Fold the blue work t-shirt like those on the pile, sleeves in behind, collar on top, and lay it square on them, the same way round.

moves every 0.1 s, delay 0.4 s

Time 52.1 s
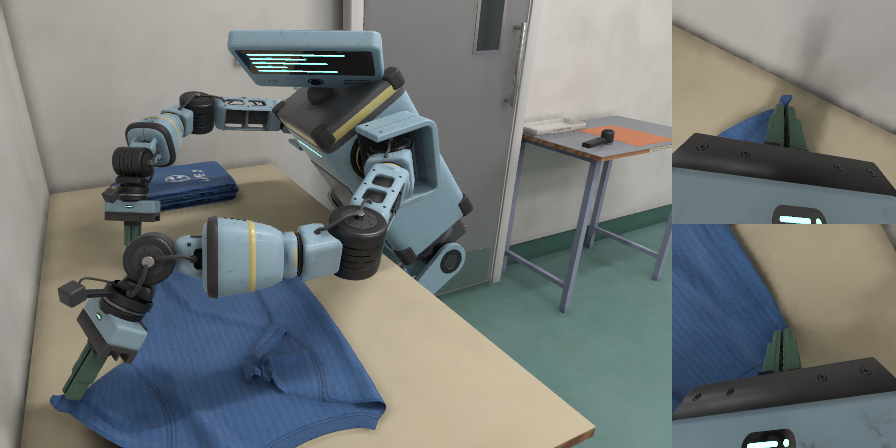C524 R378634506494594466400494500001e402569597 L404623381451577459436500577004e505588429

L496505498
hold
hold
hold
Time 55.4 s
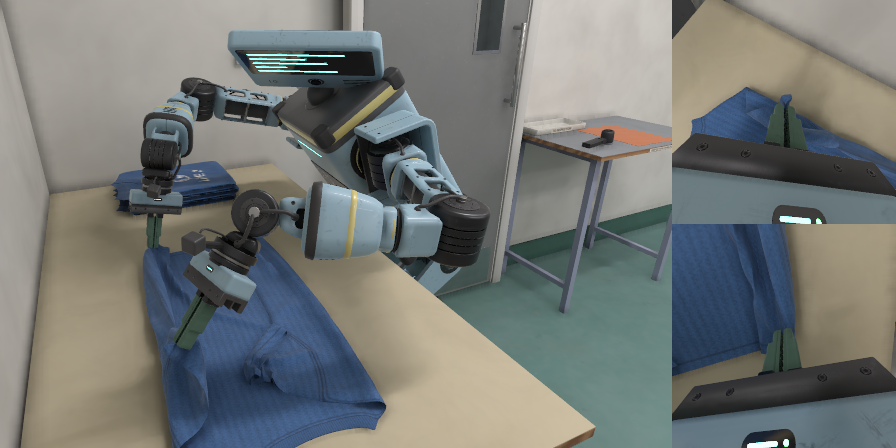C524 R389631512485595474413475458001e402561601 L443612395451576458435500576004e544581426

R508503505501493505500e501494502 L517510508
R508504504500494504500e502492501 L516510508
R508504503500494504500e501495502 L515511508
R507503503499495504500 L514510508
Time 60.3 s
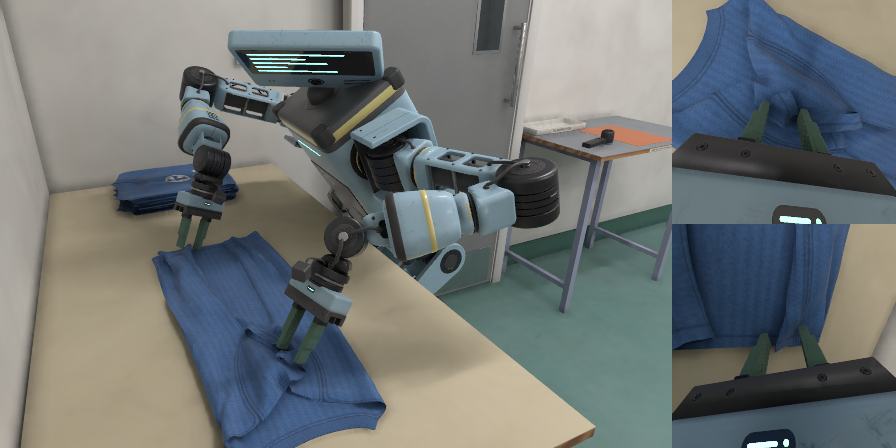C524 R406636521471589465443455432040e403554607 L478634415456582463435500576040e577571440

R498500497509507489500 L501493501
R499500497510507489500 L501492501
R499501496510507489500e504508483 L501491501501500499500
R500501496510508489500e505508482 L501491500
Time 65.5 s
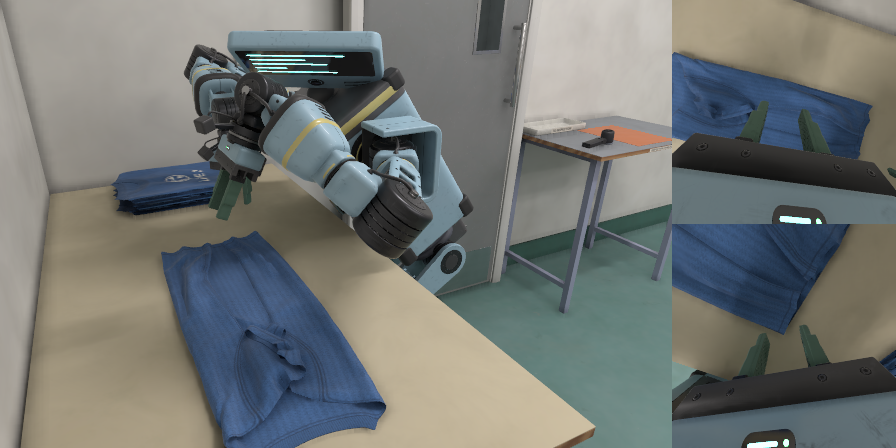C524 R437611534500600500408500539043e410540605 L445584452461590480454500589043e519576425

R496500504 L499500504500499500500 B498509496
R496500504500499500500 L499500504 B498509495
R495500505500499500500 L498500505500499500500 B497510494
R494501506500499500500 L498500506500498500500 B497510494
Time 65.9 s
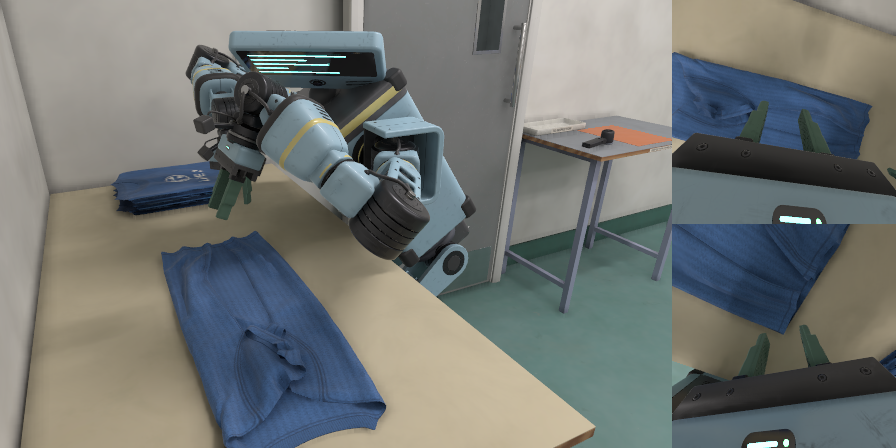C524 R437611534500600500408500539043e411540605 L445584453461590480454500589043e518576423

R495500505500499500500 L499500506 B497511494
R495500505500498500500 L498500506500499500500 B497512494
R494500506 L498500506500499500500 B497513493
R494500507500499500500 L498500507500498500500 B497514493
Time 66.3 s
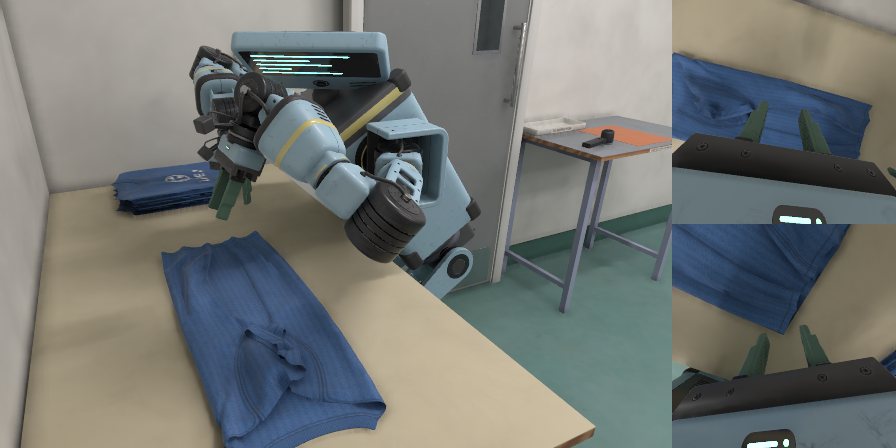C524 R437611534500600500408500539043e413541606 L445584453461590480455500589043e516575421

R493500507500498500500 L498500507 B497515492
R493500507 L498500507500499500500 B496515492
R493500507500499500500 L498501508501498500500 B496515492
R493500507500498500500 L498500509 B496515492
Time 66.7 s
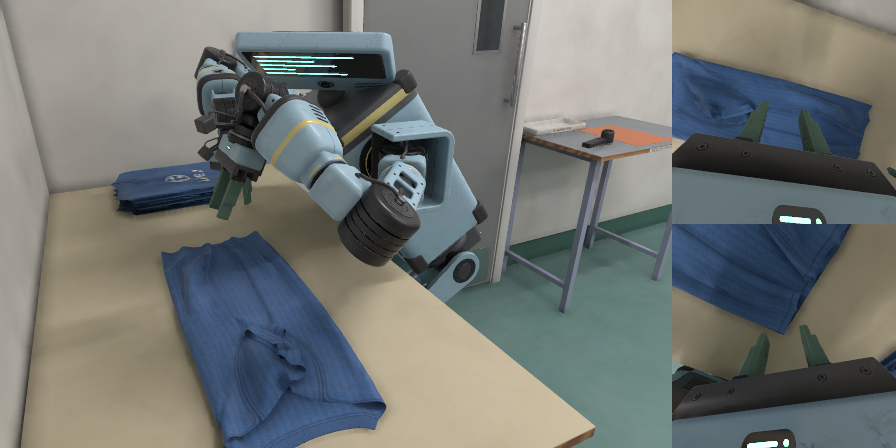C524 R437611534500600499408500539043e416541607 L445584452461590480454500589043e513575417

R492500507 L497500509500498500500 B496516491
R492500507501498500500 L497500508 B496516491
R492500508501498501500 L498500508500498500500 B496516491
R492500508500498501500 L498500508500498500500 B496516491
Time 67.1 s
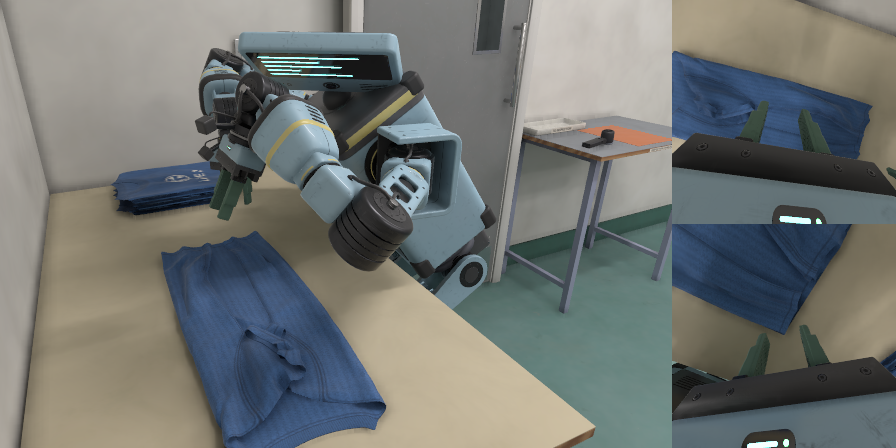C524 R437611534500600499408501539043e420542608 L446584452461590480454500589043e510575413

R492500508500498500500 L497500509500498500500 B496517491
R492500508e501499508 L497500509 B496517491
R493500507500498500500 L498500508500498500500 B496517491
R493500507 L498500508e493495504 B496516491
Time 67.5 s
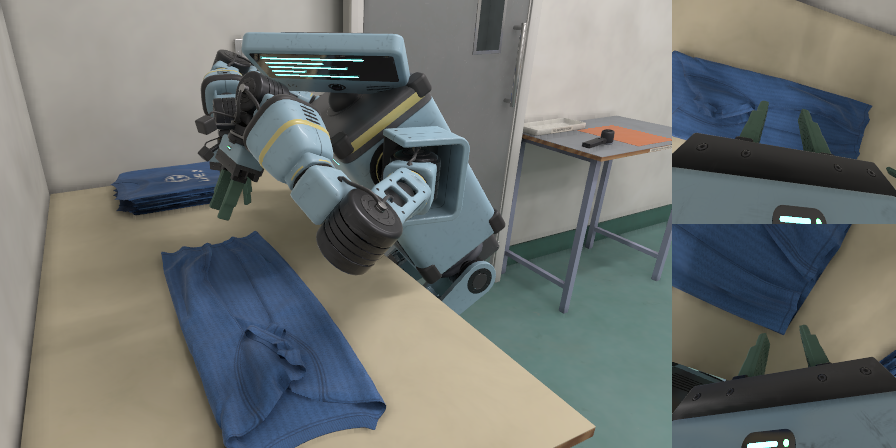C524 R437611534500600500408500539043e425543609 L446584452461590480454500589043e505574409

R493500508500498500500 L498500508500498500500e494494504 B496516492
R492500508500498500500 L497500508e494494504 B496516492
R492500507 L498501508500499500500 B496515492
R493501507500499500500 L498501507500498500500 B496515491
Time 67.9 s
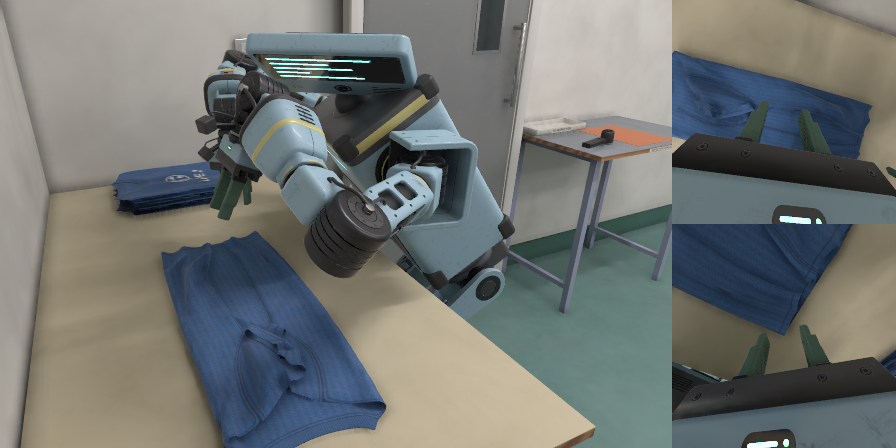C524 R437611534500600500408500538043e431543609 L446584452461590480454500589043e501573406

R493499507500498500500 L497499508500498500500 B497514492
R493500507500498500500 L498499508e495494503 B497514492
R493500506 L498500507500499500500 B497513493
R495500506500499500500 L498500506500498500500 B497513493
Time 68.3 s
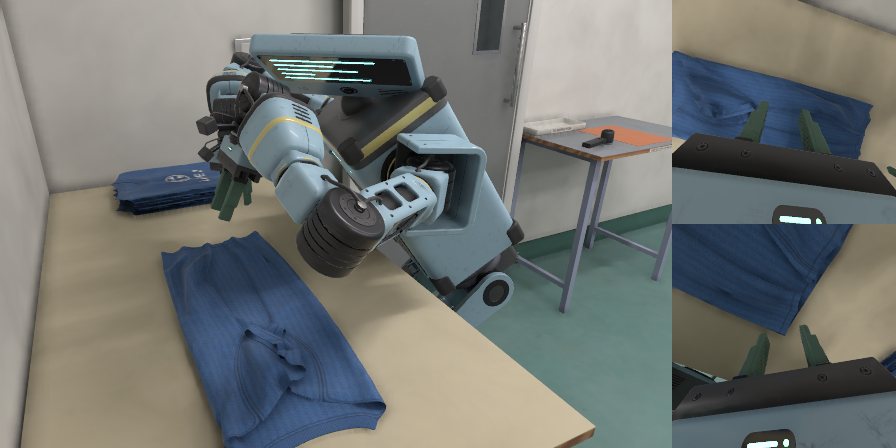C524 R437611534500600500408500539043e436545610 L446584452461590480454500589043e498571403

R495500506500498500500 L498500506 B497512494
R494500505 L498500506500499500500 B497511494
R495500505500499500500 L499500506500499500500e498495502 B497510494
R496500505 L499500505500499500500 B497510495
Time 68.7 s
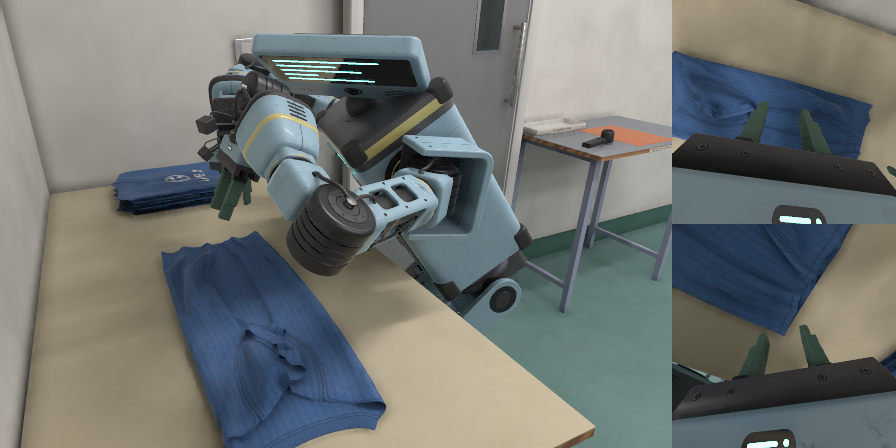C524 R437611534500600500408500539043e441546610 L446584452461590480454500589043e495569400

R496500504500499500500 L499500504 B498509496
R496500503 L498500503500499500500 B498508496
R496501503 L498500503 B499507496
R497500504500499500500 L499500504 B499506497
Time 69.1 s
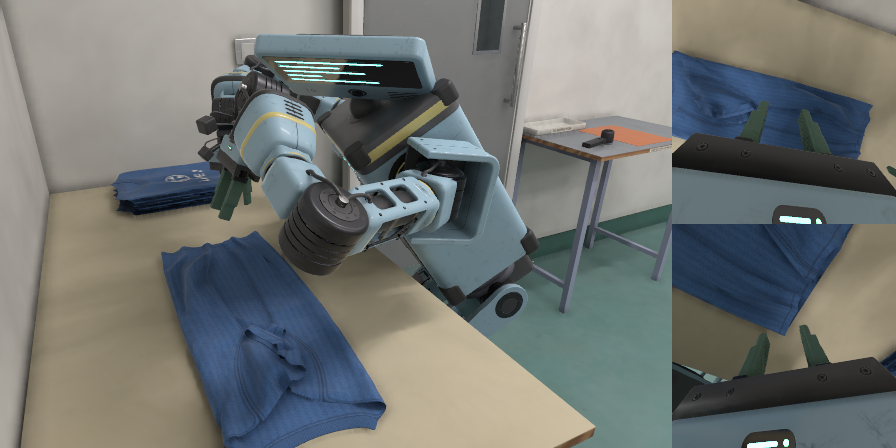C524 R437611534500600500408500538043e445547610 L446584452461590480454500589043e493568399

B499504497
R499500501 L500500502500499500500 B499503498
R499500502 L500500502 B499503499
hold
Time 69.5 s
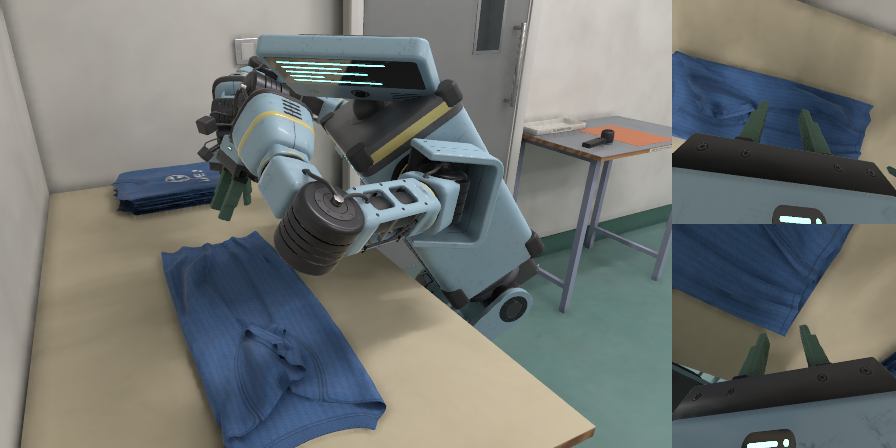C524 R437611533500600500408500539043e447547609 L446584452461590480454500589043e491567397

hold
hold
L499500502
R500501500500502500500 L495502507e497494504
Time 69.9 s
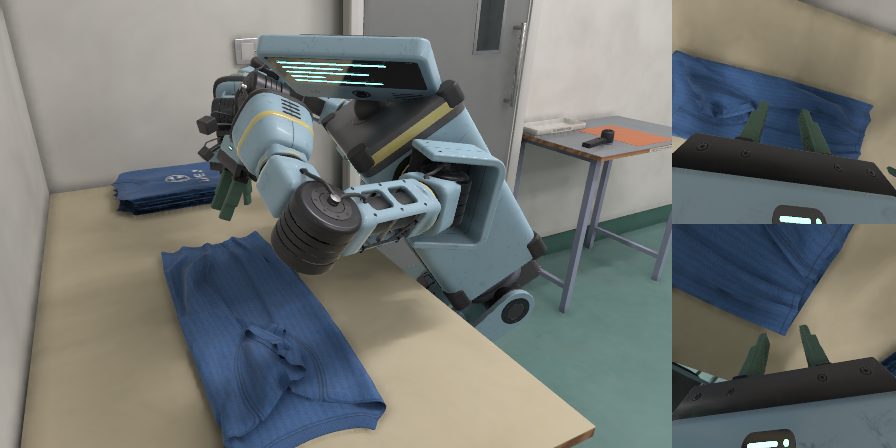C524 R437611534500600500408500538043e449548609 L446584452461590479454500589043e490567397

R501502501500504500500 L490504513500500499500e494488508
R502503502500505500500 L486505519501501498500e492483512
R501503502500506500500 L483505523501501498503e490481515
R501504502500507500500 L481507526e489479518
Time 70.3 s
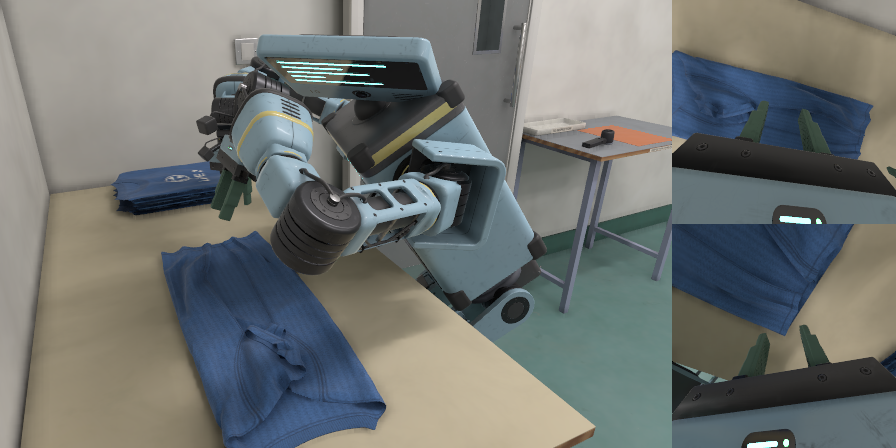C524 R438611533500600500408500539043e449548609 L446584452461590479454500589043e490567397

R502504503500507500503 L479509528501501498500e487480522
R502504503500508500500 L478511530502501498500e483489525
R502505503500509500500 L476512532502501498500
R503506503500510500500 L475515533501501498500
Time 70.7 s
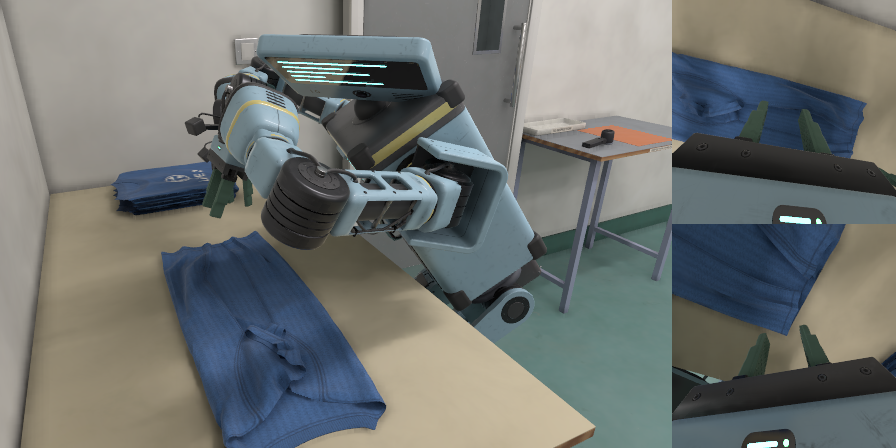C524 R438612534500600500411500545043e449548610 L440586460463591480454501589044e487560402

R503506503500510500500 L475515534501501498500
R503505503500510500500 L475516535502501498500
R503505503500511500500 L475517535502501498500
R502506503500511500500 L475518534501502498500
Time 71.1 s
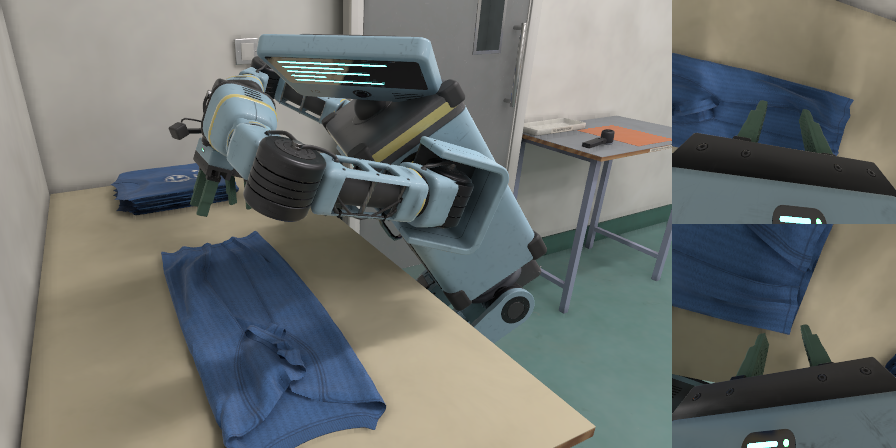C524 R439615535500600500418500557046e449548611 L429591474466593483455500590046e479555413

R502506503500511500500 L476519533501502498500e486507535
R503506503500510500500 L478519532502501498500
R503505503500510500500 L479519530502500498500
R502505503500510500500 L480520528
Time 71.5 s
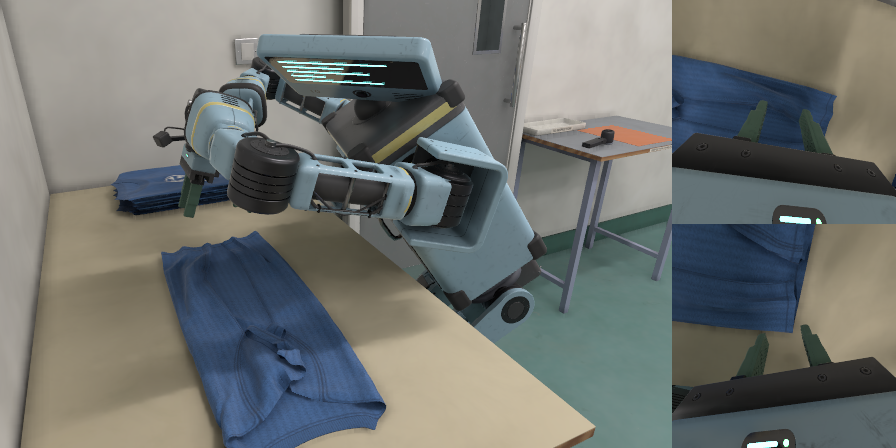C524 R440617537500600500429500570046e450548612 L418599490470594485457500590046e470559428

R502505503500509500500 L482521525501500499500
R502505503500508500500 L484520523501500499500
R502505502500508500500 L485519521501500499500
R502504502500508500500 L487517518
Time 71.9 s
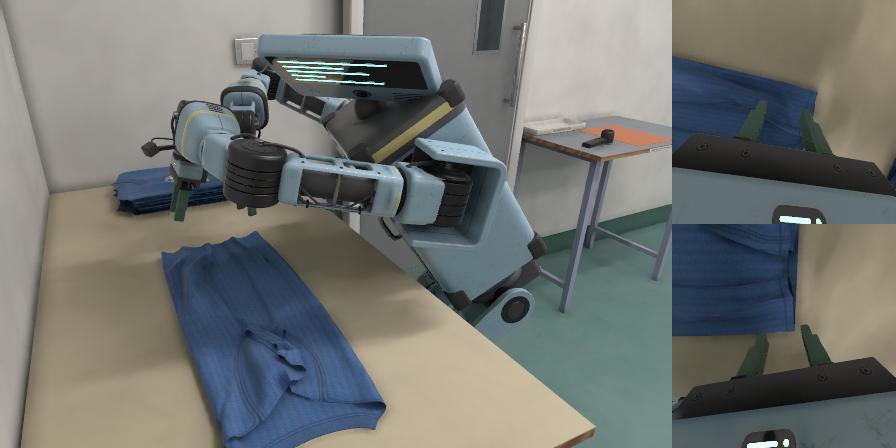C524 R441620538500600500440500580046e450549613 L408607503473596487458500591046e464563444

R502503502500506500500 L489516515500501499500
R502503501500505500500e501498499 L491513513
R501502501500504500500e501498499 L493511511501500500500
R501501501500502500500e501498500 L496506506
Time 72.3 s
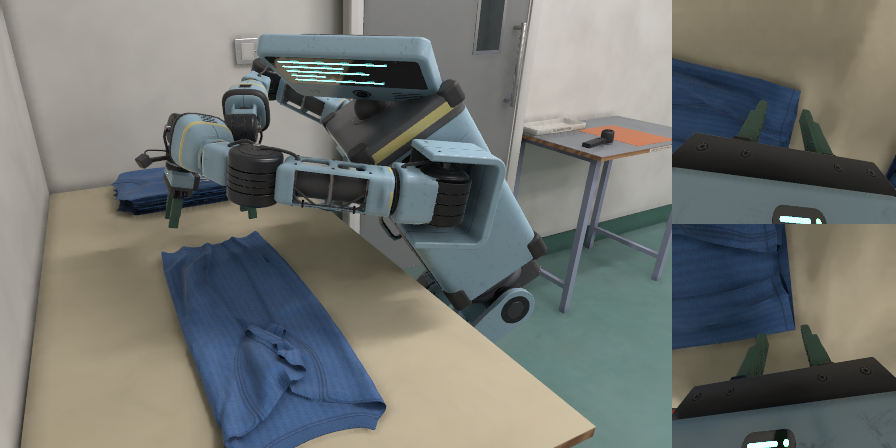C524 R442622539500600500451500587046e450549614 L401616513475596488458500591046e462569458

R500500500500501500500 L499502502500500500500
L500500500
hold
L500500499
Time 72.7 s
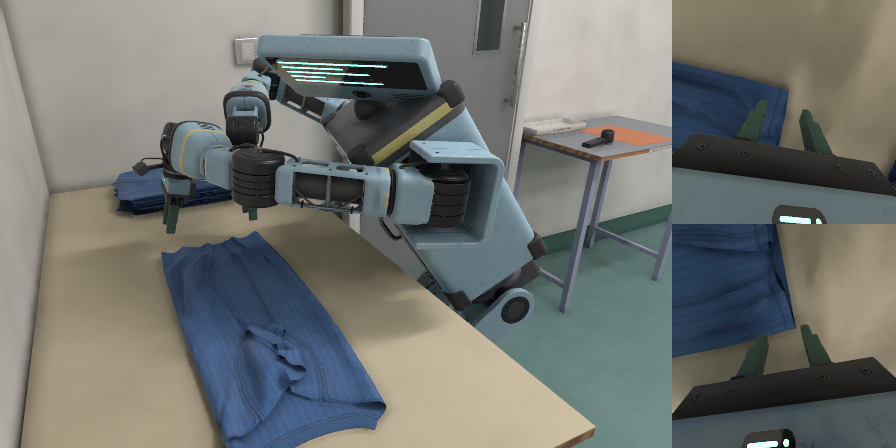C524 R443623540500600500457500590046e450549614 L398621518476597489458500591046e462573467

R501504500 L500503499
R501508499499500499500 L500507498499500500500
R501511499 L501512497
R501513498499500499500 L501514497499500499500
R502516498498500499500 L501516496498500499500
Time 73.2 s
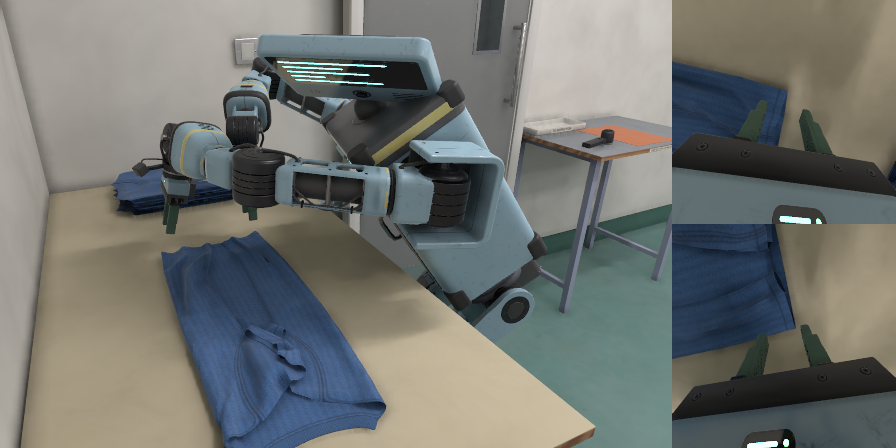C524 R443623540500600500458500591046e450548614 L397622519477597489458500591046e462573468

R502517498 L501517496498500499500e500505500
R502518498498500500500 L502518496
R502517497498500499500 L501517495498500499500
R501516498498500499500 L501516495
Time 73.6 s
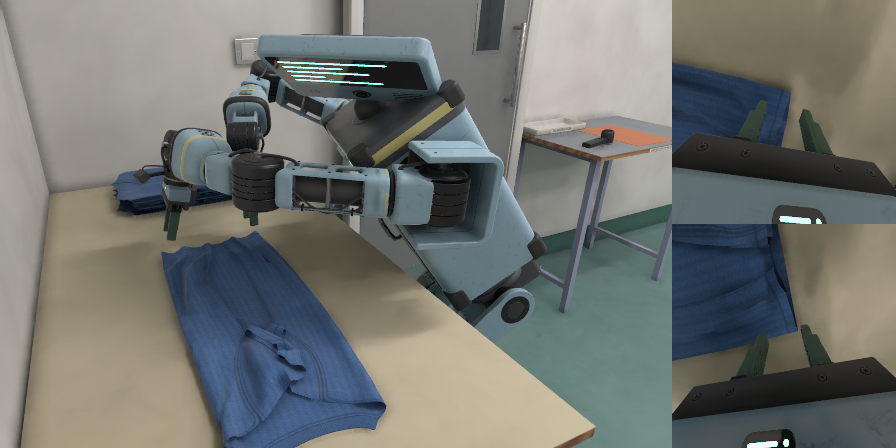C524 R443627539501600499458502591046e449551614 L398626517477597488458502591046e462575467

R501514499 L501514497499500499500
R502512499499500500500 L501512497499500499500
R501509498499500499500 L501509498499500500500
R500505499499500499500 L500505498
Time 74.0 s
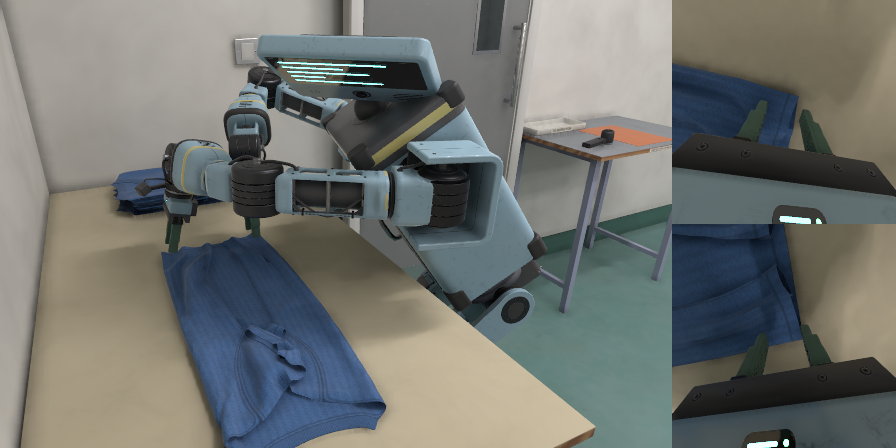C524 R444635538502600496458505591046e447556613 L398634515478596485458505591046e461578467

R500504499499500500497
R500504499499500500490e500499499
L500504499499500499500
R501503499500500499509
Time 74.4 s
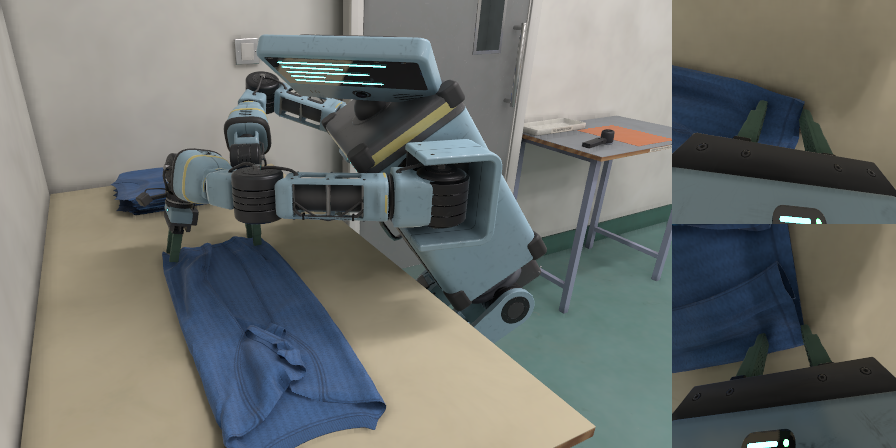C524 R445640538502600494458506591046e446559613 L398639514479596484458507591047e461581466

hold
hold
hold
L500504498499500499497
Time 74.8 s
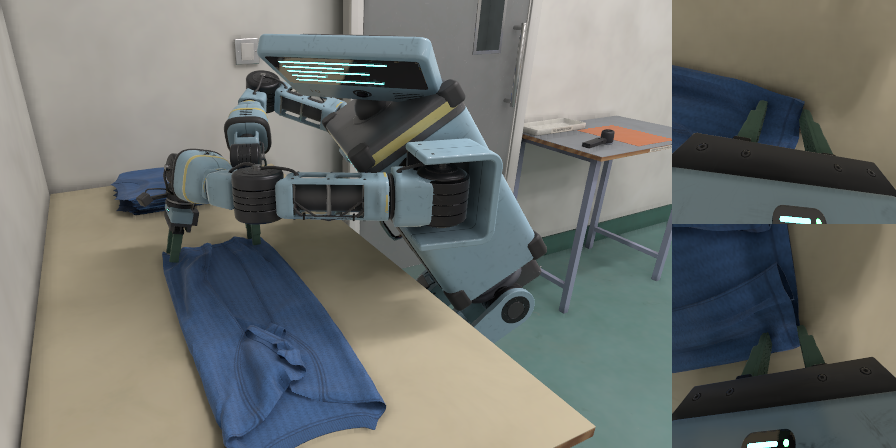C524 R444640538502600494458506591037e447558613 L398639514479596484458506591047e461581466

L500504498499500499490
hold
L500503498499500500509
hold
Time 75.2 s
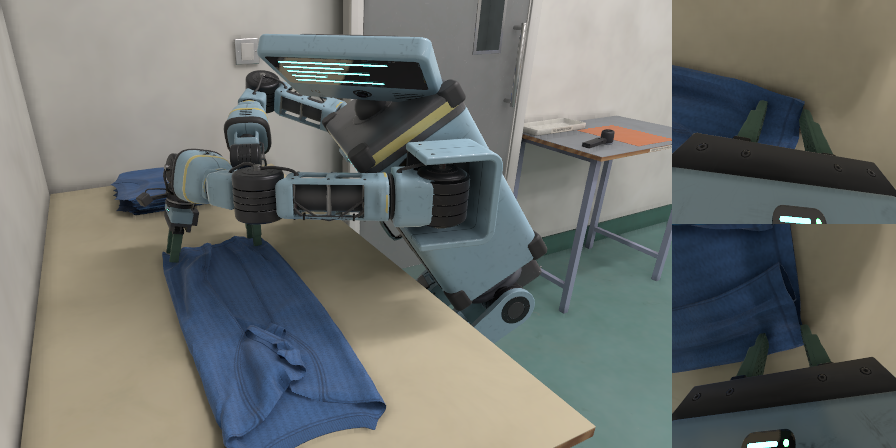C524 R445640537502600494458506591045e446558612 L398639514479596484458506591047e461581466

hold
hold
hold
hold
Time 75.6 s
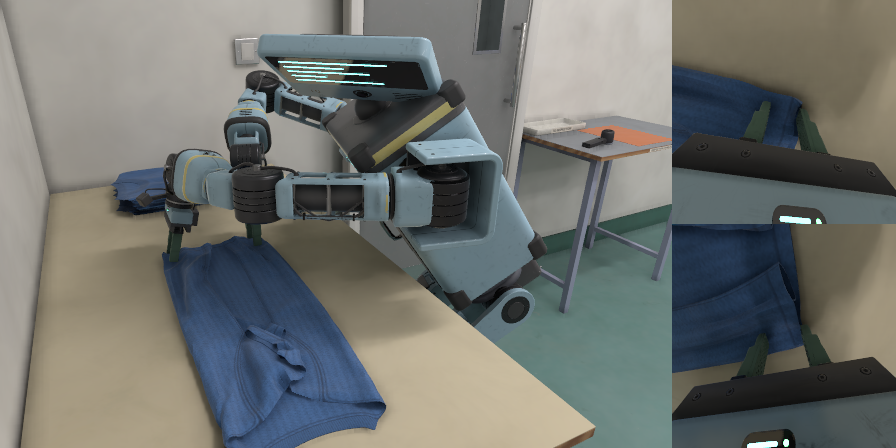C524 R445640537503600494458506591045e446558612 L398639514479596484458506591044e461581466

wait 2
R500503501499500500495 L500503500499500499495
L500503499
R500503500500500499490 L501503499500500500490
R501503498500500499496 L501503497
R502503496500500499497 L501503496499500499497
R502503497 L501503496
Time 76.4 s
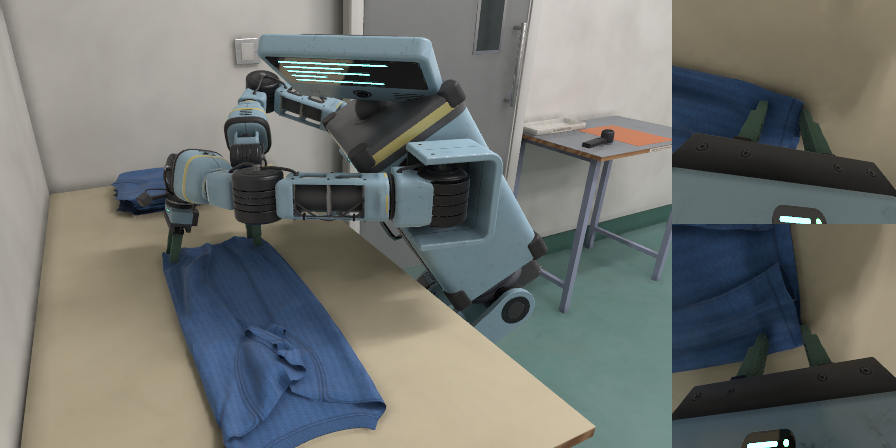C524 R445640537502600494458507591045e446558613 L399639514479596483458507591046e461581466

R501503498499500500493 L501503496499500499496
R501503497 L501503495
R502502497500500499496 L501503495499500500495
R502503497 L501503496
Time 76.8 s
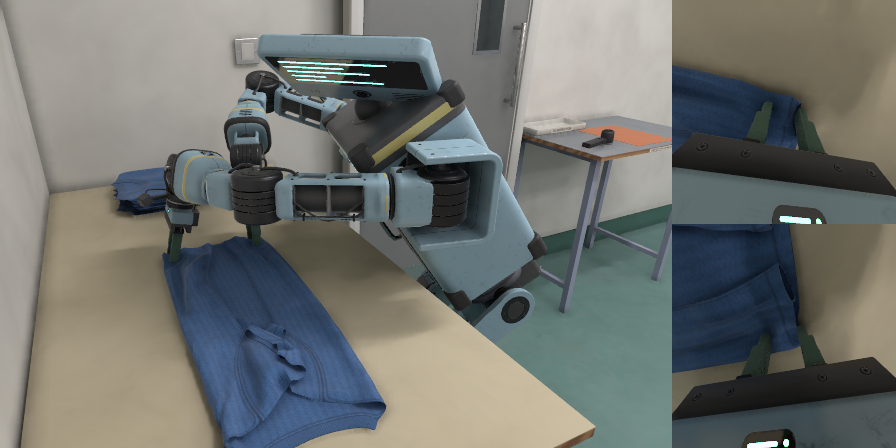C524 R445640537502600494458507591037e446558612 L399639514478596484458506591033e461581465

R501503497500500499496 L501503496499500499496
R501502497 L501503496
R502502497499500500495 L501503496500499499495
L501503496
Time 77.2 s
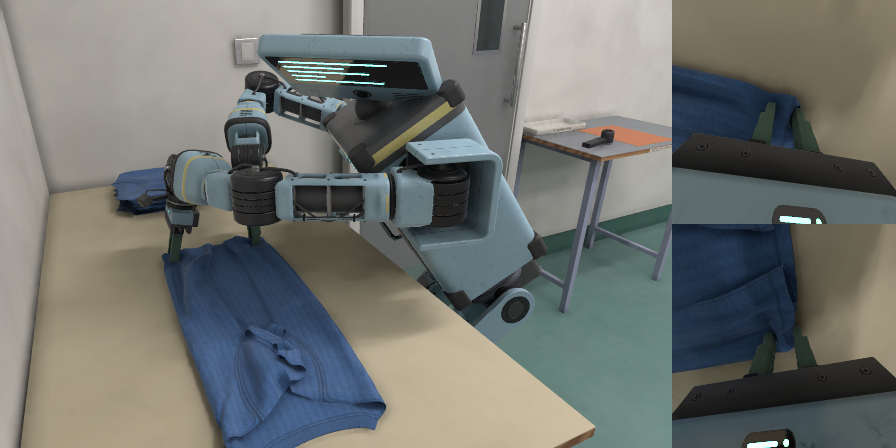C524 R445640536502600494458507591025e446558611 L399639513479596483458506591025e461581464

R501503498500500500495 L501502496499500500496
R501503497 L501502496
R501502497500500499493 L501502496500500500493
R502502497500500499493 L501502495500500500493
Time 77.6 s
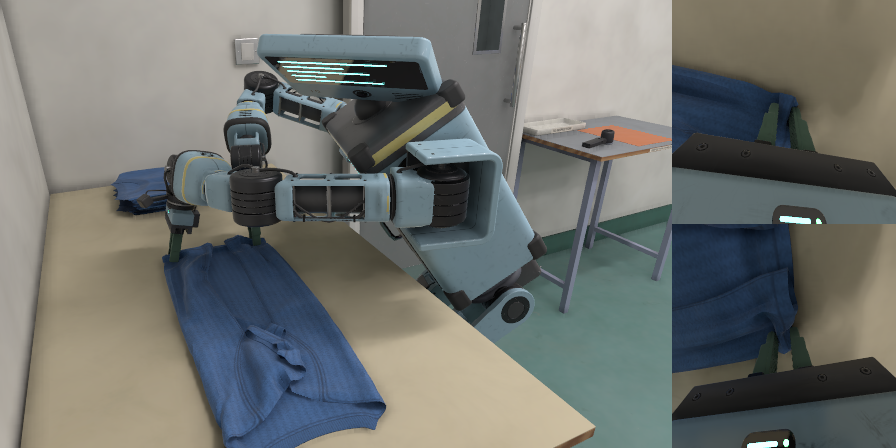C524 R446640535503600494458507590017e446558610 L400639512479596483458507591017e461581463

R502502497 L501502495
R501502497 L501502496
hold
hold
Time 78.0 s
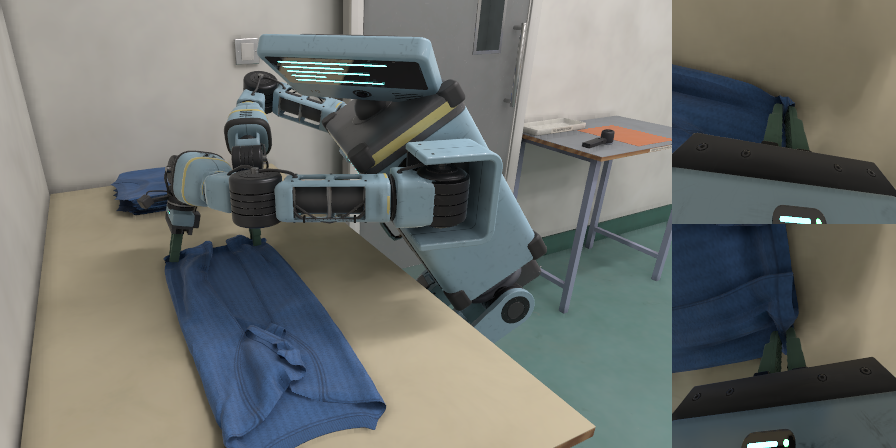C524 R446640534503600494458507590008e445558609 L400639511479596483458507591005e461581461

hold
hold
R501497498 L501498497
R502492496501500501500 L501493495501500500500
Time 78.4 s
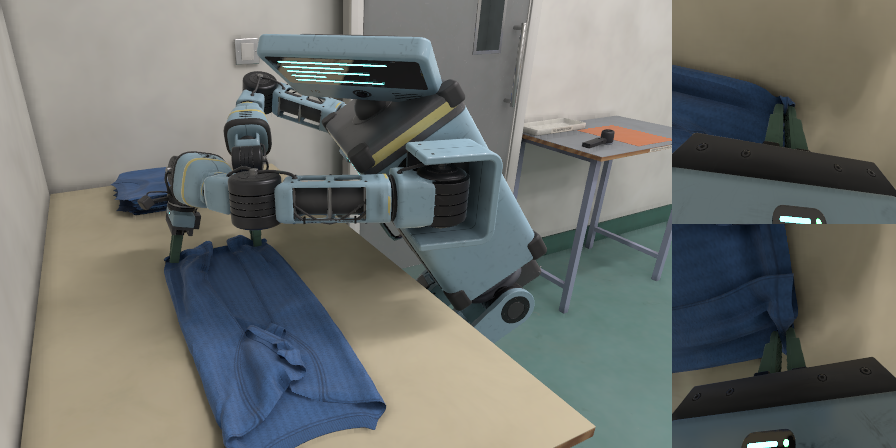C524 R447640533503600494458507590008e445558608 L401639510479596483458506591005e461581460

R503488495502500501500 L501487494502500500500
R503485494502500501500 L502483495502500501500
R503482494502501501500 L503482494502500501500e501489486
R504480493503500501500e503484489 L504481492503500501500e502486484
R505479491503500501500 L504479491503500501500e502487483
R505477490502500501500 L505477490502500501500
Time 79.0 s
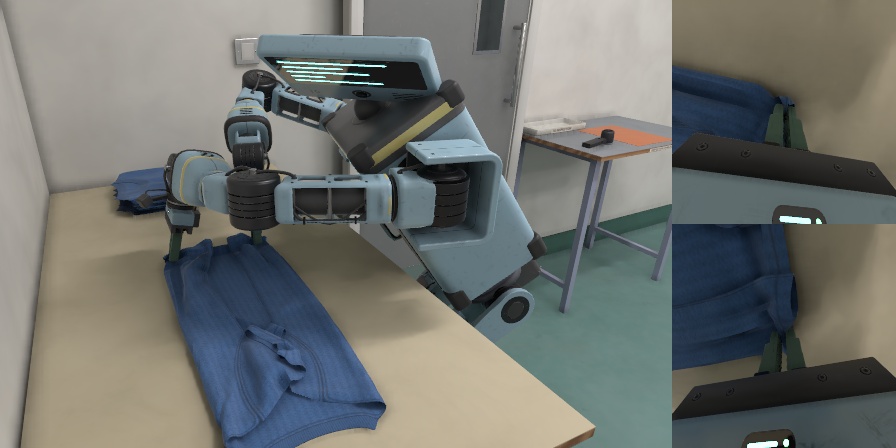C524 R447637532502600495458505590008e445556607 L401636508479596485458505591005e461580457

R505477490 L505477489502500501500
R506477489 L505477488
R506477487 L505477488501499500500
R506477486e501493490 L506477487501499500500
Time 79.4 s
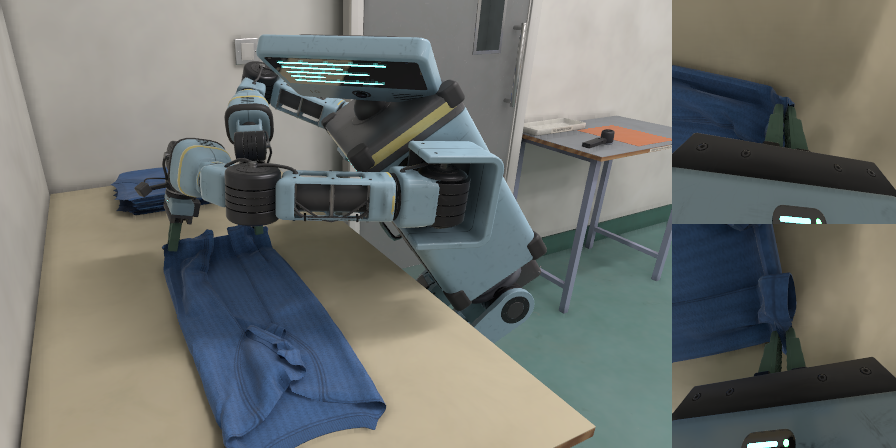C524 R449629528501600499458501591008e446550602 L402627505477597488458501591005e462574450

R506477487e499498490 L506478487501500500500
R506479487e500497490 L505479487501500500500
R506481487e502493489 L505481487501500500500
R506482488e502493489 L506482488
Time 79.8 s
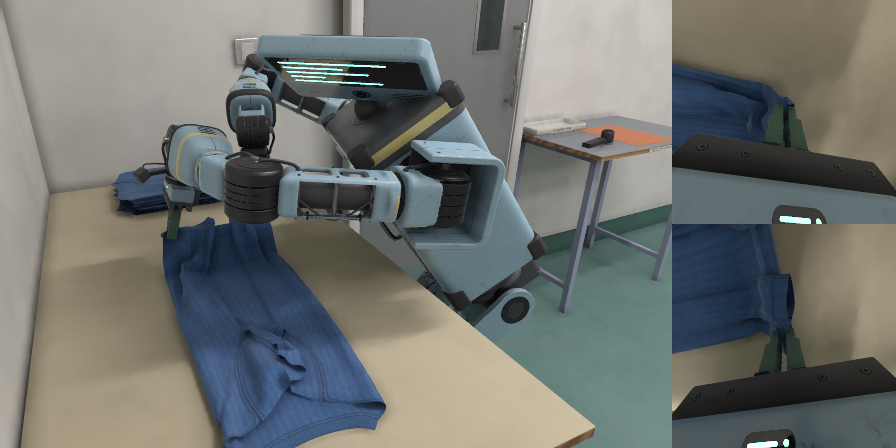C524 R451620524500600500458500591008e447545598 L405618501475596490458498591005e463570443

R506484489e499499491 L505483489501500501500
R505487490e497504490 L504486490
R504489491e498502491 L504489491
R503491493e500499493 L503492493
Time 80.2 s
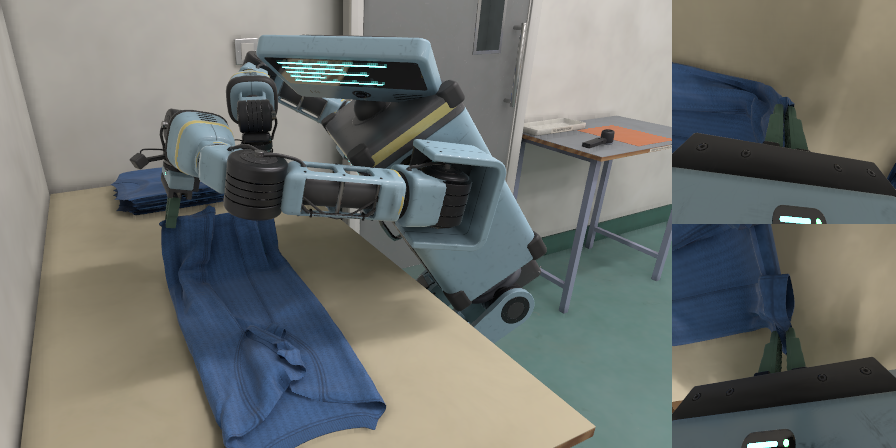C524 R454609518500600500458500591008e447542594 L407608494475597492458497591005e465565437

R502495496 L502495496
hold
hold
hold
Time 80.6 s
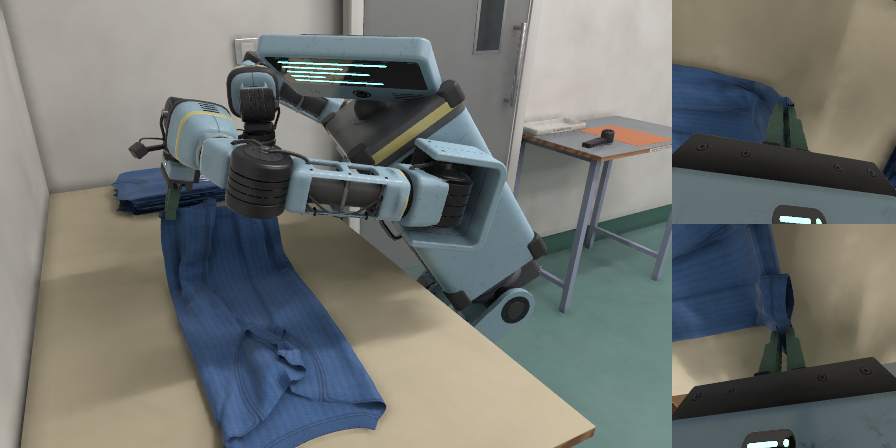C524 R456602513500600500458500591008e447542589 L410602490474596493458495591005e468562432

hold
L500500500501500500500
hold
hold
hold
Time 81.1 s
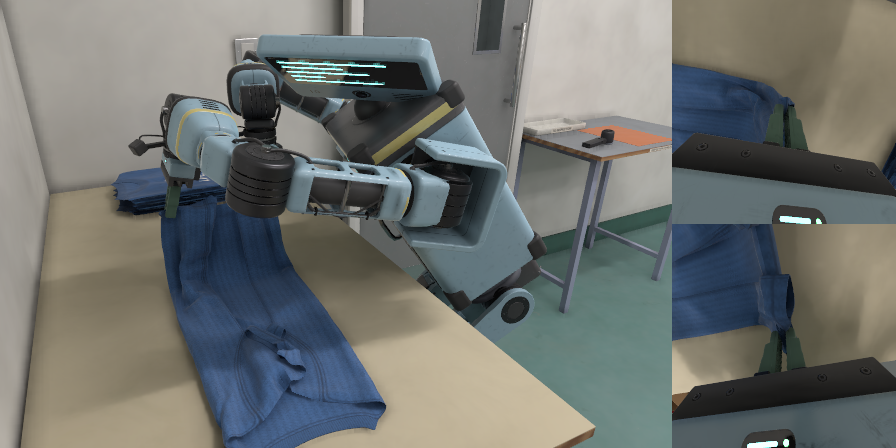C524 R457601512500600500458500591008e447542588 L410600489474596493458495591005e468562431

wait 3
B499504500
B497510500
B496516500
B495522500
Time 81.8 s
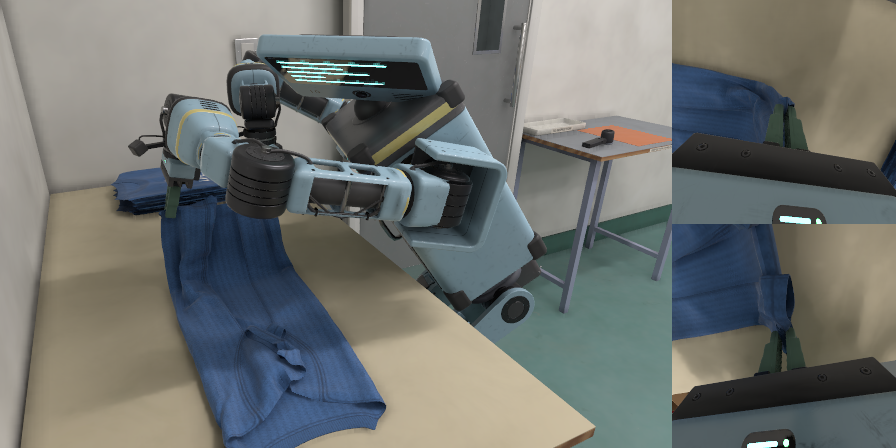C524 R457601512500600500458500591008e447542588 L410600489474596494458495591005e468562431

B493527500
B492531500
B492533500
B492534500
